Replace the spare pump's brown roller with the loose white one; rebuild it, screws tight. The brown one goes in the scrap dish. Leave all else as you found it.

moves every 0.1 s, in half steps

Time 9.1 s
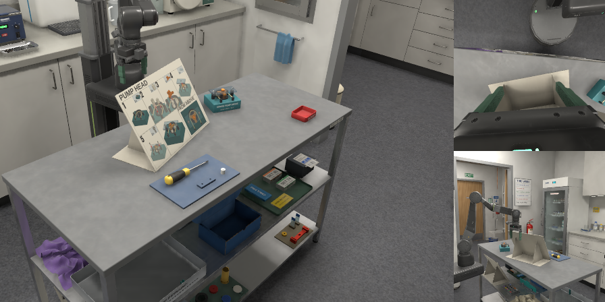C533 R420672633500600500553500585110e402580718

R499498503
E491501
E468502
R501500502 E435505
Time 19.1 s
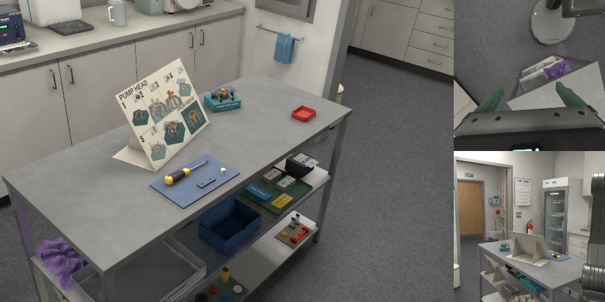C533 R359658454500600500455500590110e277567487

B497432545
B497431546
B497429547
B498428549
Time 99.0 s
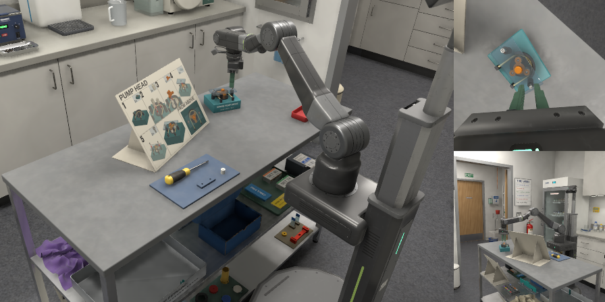C533 R518703697500600499504501600020e553616616

R507500501500578500500
R506500500501550499500
R503498500501526499500
hold
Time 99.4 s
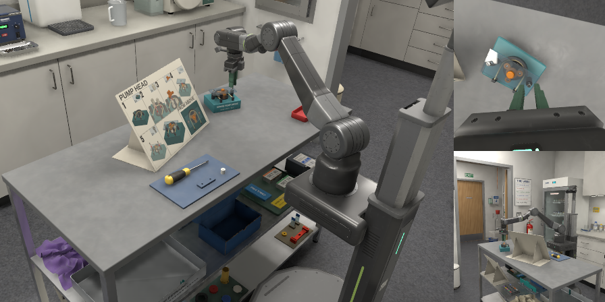C533 R519703697500600500545500589020e553616616

hold
hold
R501504496
R500512494
R498514496
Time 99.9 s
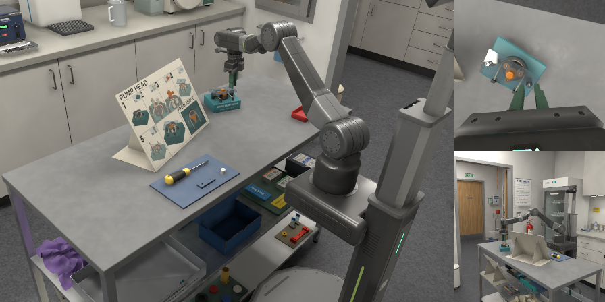C533 R519705697500600500545500589020e553617616

R500512497501500501480
R501506499
hold
hold
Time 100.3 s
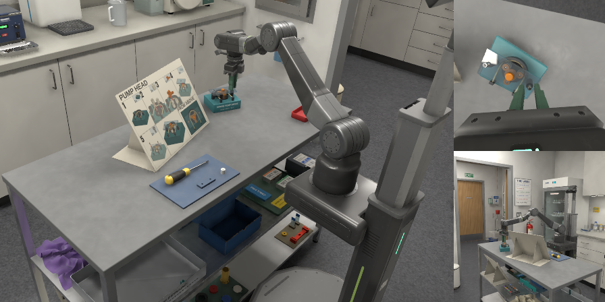C533 R519707697500600500545500589020e553617616

hold
hold
R500498497500492500500
R500498497500450500500
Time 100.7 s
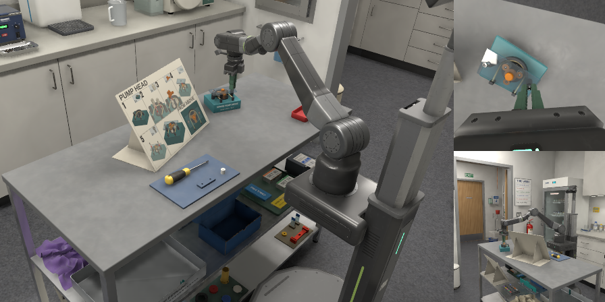C533 R519707697500600500543500590008e553617616

R500498497500408500500
R500498497500388500500
R500498497500384500500
R500498497500382500500
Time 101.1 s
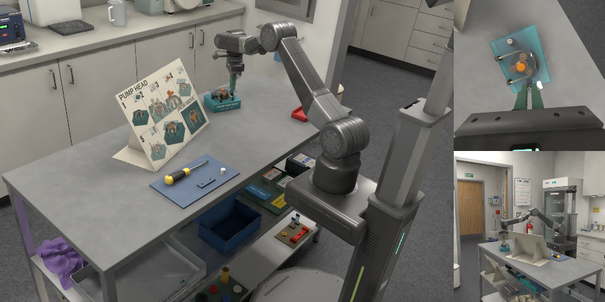C533 R519707697500600500469500595008e553617616

R500498497500382500500
R500498497500382500500
R501498496500382500500
R501498496500384500500
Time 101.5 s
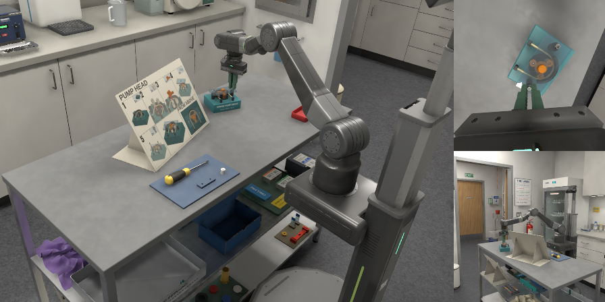C533 R519707697500600500412500547008e553617616

R501498496500384500500
R501498496500382500500
R501498496500382500500
R501498496500382500500
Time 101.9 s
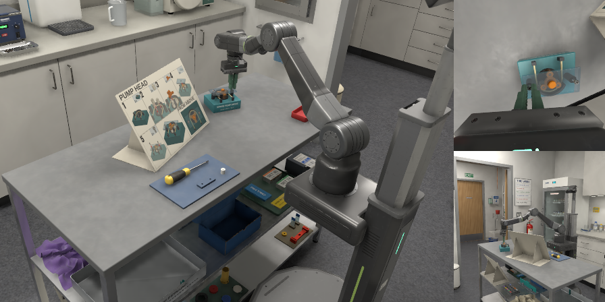C533 R519707697499600500407500462008e553617616

R501498496501382499500
R501498496501384499500
R501498496500384500500
R501498496500382500500
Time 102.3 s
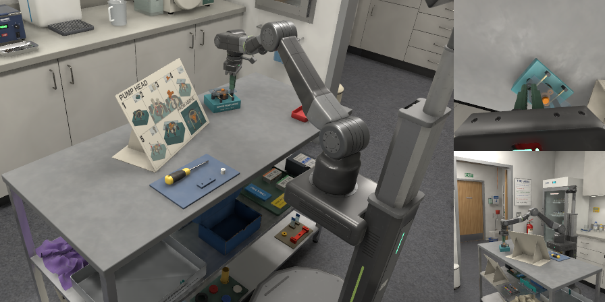C533 R519707697499600500480500402008e553617616

R501498496500382500500
R501498496501384499500
R501498496501384499500
R501498496501382499500
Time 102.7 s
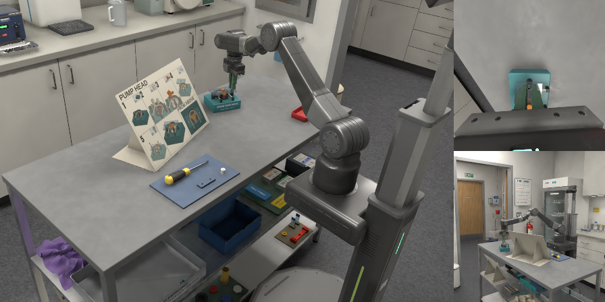C533 R519707697499600500562501421008e553617616

R501498496500382500500
R500498497500382500500
R500498497500390500510
R500498497500432500506
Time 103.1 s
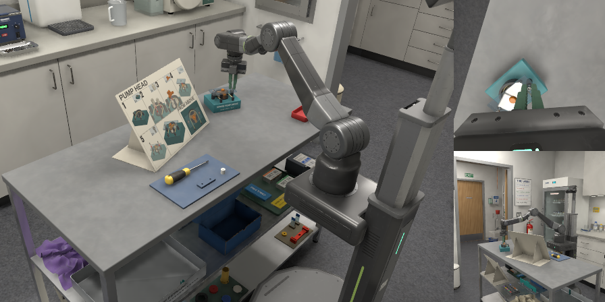C533 R519707697500600500600500495008e553617616

R500498497500476500500
R500498497500496500500
hold
hold
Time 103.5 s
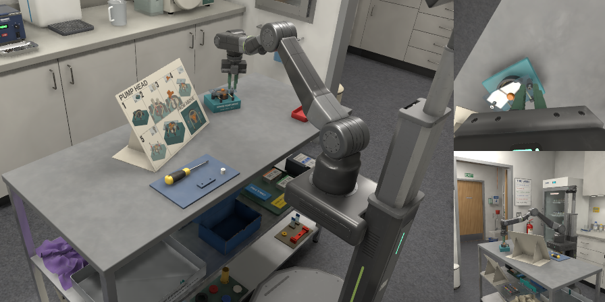C533 R518707697500600500600500507014e553617616

R501498499500508500500
R501498499500548500500
R503498497500592500500
R503498497500614500500
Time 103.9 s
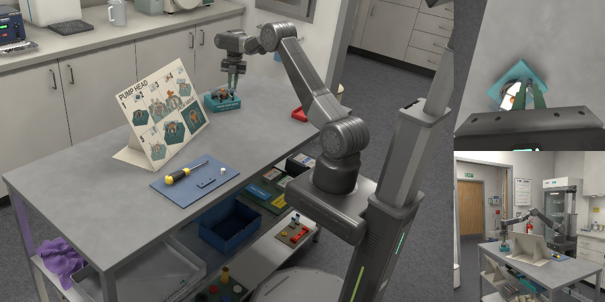C533 R519707697500600500596500472014e553617616

R500498497500618500500
R499498499500618500500
R500498497500616500500
R501498499500616500500
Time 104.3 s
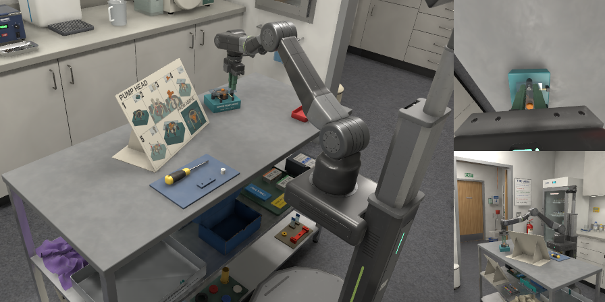C533 R519707697499600500540500408014e553617616

R501498499500618500500
R501500499500618500500
R500498497500618500500
R500498497500618500500
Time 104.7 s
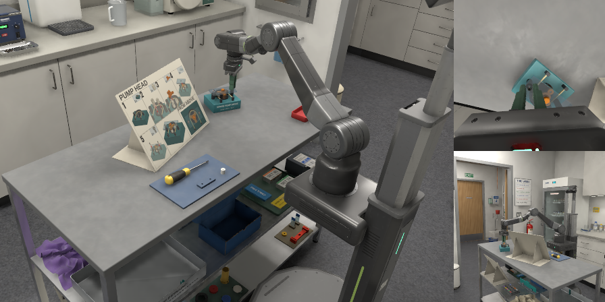C533 R519707697500600500455500410014e553617616

R500498497500616500500
R500498497499616501500
R501498499499618501500
R501498499500618500500
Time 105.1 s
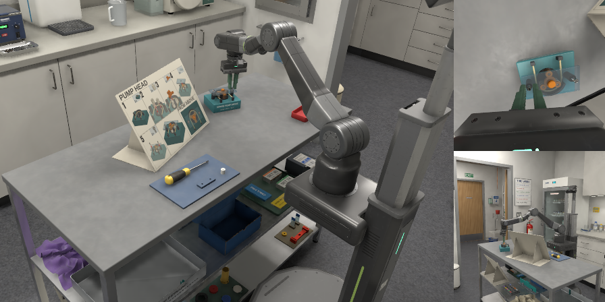C533 R519707697500600500406500466014e553617616

R500498497500618500500
R500498497500616500500
R501498499500616500500
R501498499500618500500
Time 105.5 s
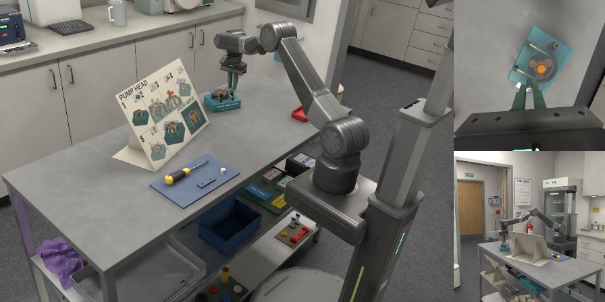C533 R519707697500600500419500559014e553617616

R501498496500618500500
R501498496500618500500
R500498497500616500500
R501498499500616500500
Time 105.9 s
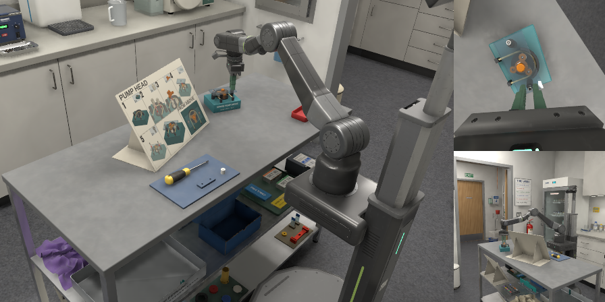C533 R519707697500600500494500600014e553617616

R501498499500610500500
R500498497501570501500
hold
R500498497500504500500
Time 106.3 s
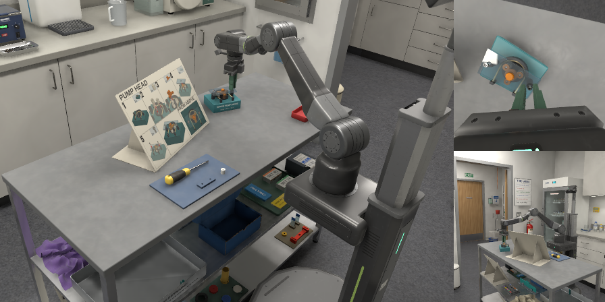C533 R519707697500600500545500589014e553617616

hold
hold
R501498499500498500486
hold
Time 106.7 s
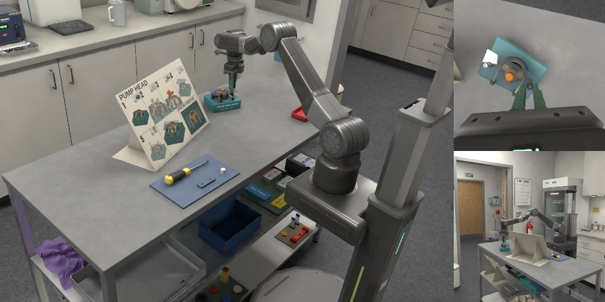C533 R519707697500600500545500589014e553617616

hold
hold
hold
hold
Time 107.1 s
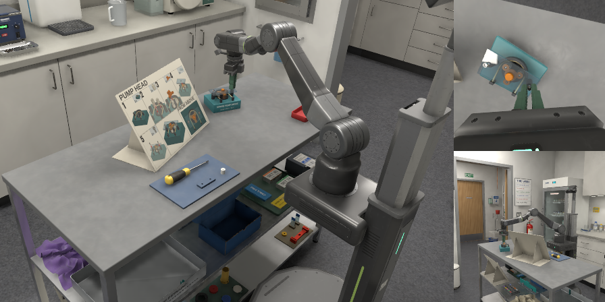C533 R519707697500600500544500590008e553617616

R501498496500492500500
R501498496500452500500
R501498496500410500500
R501498496500388500500
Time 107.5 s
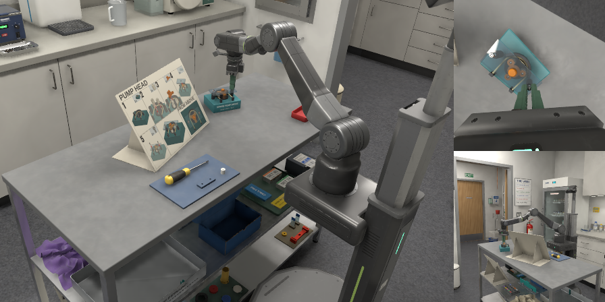C533 R519707697500600500522500598008e553617616

R501498496500382500500
R500498497500380500500
R500498497500382500500
R500498497500382500500
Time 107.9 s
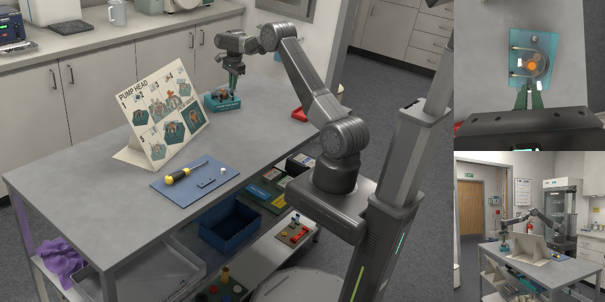C533 R519707697500600500432500573008e553617616

R500498497500382500500
R500498497500382500500
R500498497500382500500
R500498497501382501500
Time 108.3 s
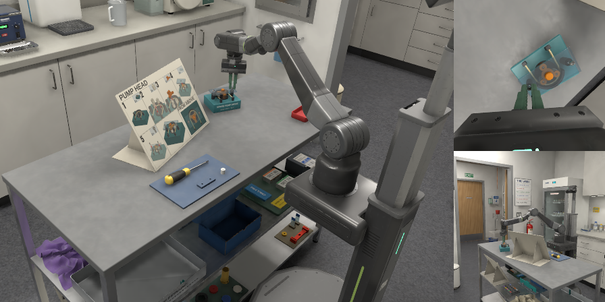C533 R519707697500600500400500494008e553617616

R500498497501384501500
R500498497501384499500
R500498497501382499500
R500498497500382500500
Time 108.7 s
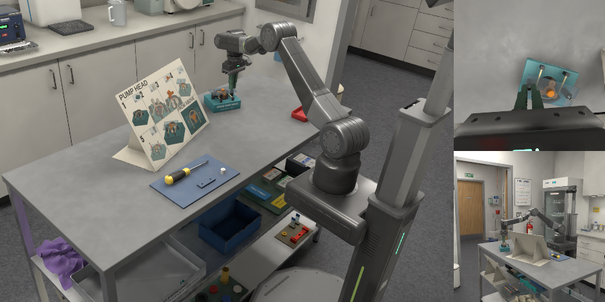C533 R519707697500600500440500420008e553617616

R500498497500382500500
R500498497500384500500
R500498497500384500500
R500498497500382500500
